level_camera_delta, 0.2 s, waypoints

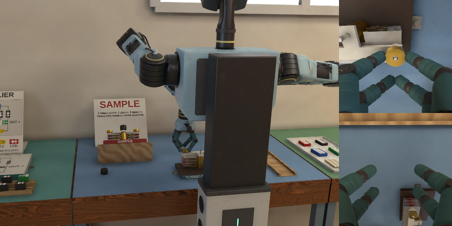R 366 508 1633, -9 100 -1, 20 0 -98, 50, tips 18 -33 131, 19 33 131, -19 33 131, -19 -33 131. L 71 567 1537, -1 100 9, -99 0 -16, 23, tips 19 19 131, 19 -20 132, -19 -7 127, -19 6 127. Base. Camera 666, 0 26 96, 100 -2 0

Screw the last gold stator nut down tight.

R500500500500500500501i500500500m500500500r500500500 L489500494500420500515t500508500i500493499m500485503r500516503 B500500500
